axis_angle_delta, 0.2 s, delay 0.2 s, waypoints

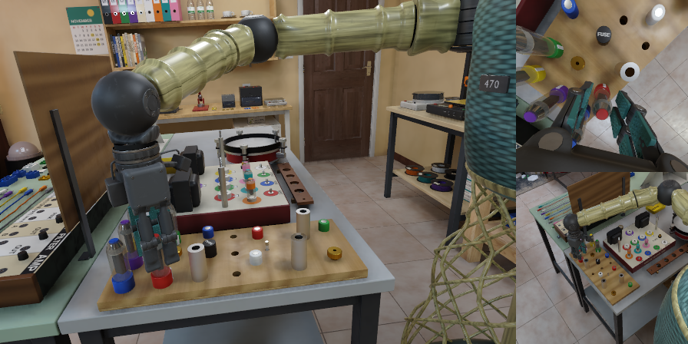R 795 71 85, -1 0 -100, -46 89 0, 41. Base. Camera 658 527 361, -7 -94 -33, -99 10 -6

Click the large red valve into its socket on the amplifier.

position: -0.1 0.0 -0.3; rotation: 0.58 -0.25 0.77 0.1
base: 0.0 0.0 0.0
